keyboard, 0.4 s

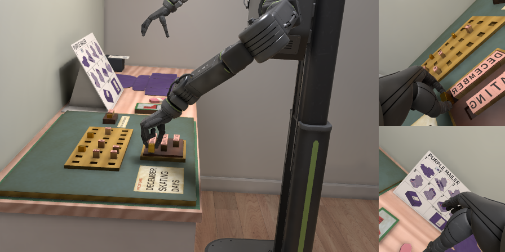R -125 243 2005, 0 100 0, -100 0 0, 81, tips 13 -10 103, 18 89 104, 3 90 105, -11 90 102, -24 88 86. L -83 482 1329, 0 100 0, 100 0 1, 6, tips 13 -26 104, 13 -51 105, 5 -38 53, -9 -35 48, -18 -34 43. Base. Camera 1343, 2 30 95, 100 -6 0

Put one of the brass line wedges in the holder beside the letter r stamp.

L> f2 w6 k1 q1 x6
